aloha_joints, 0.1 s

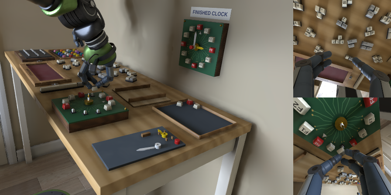R joints -27 -35 107 -22 -42 -99, 269 -99 895, 5 43 -90, -85 49 19, 1, tips 0 -10 145, 12 14 148, -12 3 144. L joints 22 -13 104 40 -95 86, 377 261 955, 0 -1 -100, 26 -97 1, 50, tips 0 34 145, 12 -34 146, -12 -33 147. Torso joints 838. Base. Camera -10 -746 1129, 56 74 -37, 81 -58 6
[0.379, -0.220, 1.820, 0.703, -1.665, 1.501, 0.40, 0.000, 0.034, 0.145, 0.012, -0.034, 0.146, -0.012, -0.033, 0.147, -0.473, -0.603, 1.866, -0.389, -0.731, -1.736, 0.01, 0.000, -0.010, 0.145, 0.012, 0.014, 0.148, -0.012, 0.003, 0.144, 0.838, 0.000, 0.000, 0.000]

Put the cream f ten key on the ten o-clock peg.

[0.379, -0.220, 1.820, 0.703, -1.666, 1.501, 0.40, 0.000, 0.034, 0.145, 0.012, -0.034, 0.146, -0.012, -0.034, 0.147, -0.496, -0.600, 1.850, -0.374, -0.713, -1.748, 0.00, 0.000, -0.007, 0.144, 0.012, 0.004, 0.144, -0.012, 0.004, 0.144, 0.837, 0.000, 0.000, 0.000]
